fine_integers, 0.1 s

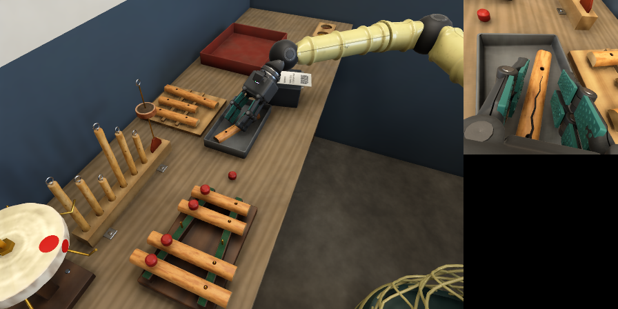R 789 -363 41, 47 66 -59, 81 -59 -1, 41. Base. Camera 667 279 592, 14 -66 -73, -98 -21 0
78881,-36301,4147,-22135,-11171,-11145,4146,0,0,0

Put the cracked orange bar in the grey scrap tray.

78870,-36292,4120,-22133,-11173,-11149,4134,5,1,3
